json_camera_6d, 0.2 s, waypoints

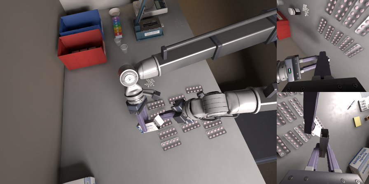R 30 139 723, 28 82 51, -41 58 -71, 21. L 93 96 708, -53 25 81, 66 72 21, 0. Camera 790, -12 -49 -86
{"right": {"position": [0.030, 0.139, 0.723], "rotation": [0.870, 0.012, -0.494, -0.409, 0.576, -0.708], "gripper": 0.021}, "left": {"position": [0.093, 0.096, 0.708], "rotation": [0.529, -0.646, 0.551, 0.661, 0.720, 0.210], "gripper": 0.000}}

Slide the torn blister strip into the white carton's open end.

{"right": {"position": [0.031, 0.138, 0.723], "rotation": [0.870, 0.012, -0.494, -0.409, 0.576, -0.708], "gripper": 0.019}, "left": {"position": [0.100, 0.097, 0.697], "rotation": [0.532, -0.639, 0.555, 0.625, 0.739, 0.252], "gripper": 0.001}}
